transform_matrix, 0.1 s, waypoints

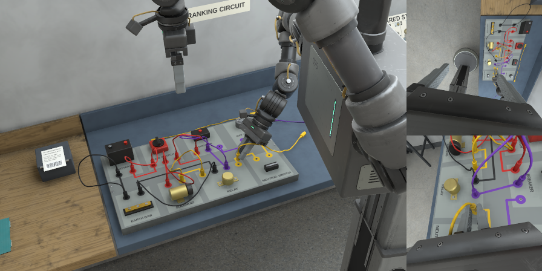R 257 -356 72, 59 26 -76, 40 -92 0, 13. L 450 -79 590, 0 0 -100, 0 -100 0, 110. Base. Camera 470 828 1135, -6 -78 -63, -99 12 -5
right matrix: 0.702 0.402 0.588 0.257 0.304 -0.916 0.262 -0.356 0.644 -0.005 -0.765 0.072; gripper: 0.013
left matrix: 1.000 0.004 -0.002 0.450 0.004 -1.000 0.003 -0.079 -0.002 -0.003 -1.000 0.590; gripper: 0.110
base: 0.000 0.000 0.000

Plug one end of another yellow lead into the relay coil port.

right matrix: 0.699 0.405 0.590 0.256 0.310 -0.914 0.260 -0.356 0.645 0.001 -0.764 0.064; gripper: 0.000
